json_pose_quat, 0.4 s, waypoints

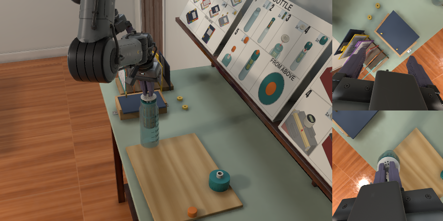R 159 -70 241, 16 25 -96, 85 -53 0, 11. L 133 205 289, 35 -6 -93, -81 -53 -27, 94. Base. Camera -95 -1202 920, 22 81 -55, 96 -27 0
{"right": {"position": [0.159, -0.070, 0.241], "rotation": [0.071, -0.864, -0.481, -0.130], "gripper": 0.011}, "left": {"position": [0.133, 0.205, 0.289], "rotation": [0.061, -0.856, 0.483, -0.172], "gripper": 0.094}, "base": [0.000, 0.000, 0.000]}

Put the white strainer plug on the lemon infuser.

{"right": {"position": [0.160, -0.069, 0.234], "gripper": 0.026}, "left": {"position": [0.133, 0.206, 0.289]}}
